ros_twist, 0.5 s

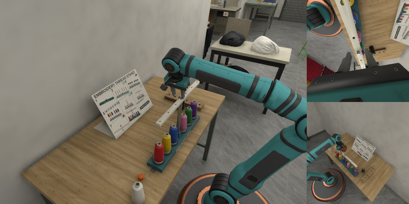R 397 -93 337, -3 -34 -94, 100 -10 0, 40. Base. Camera 127 733 883, 37 -74 -57, -89 -45 1

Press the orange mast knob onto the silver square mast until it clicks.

twist: {linear: {x: 0.041, y: 0.226, z: -0.001}, angular: {x: 0.12, y: 0.01, z: 0.19}}
gripper: {position: 0.045}
cmd_vel: {linear: {x: 0.000, y: 0.000}, angular: {z: 0.000}}
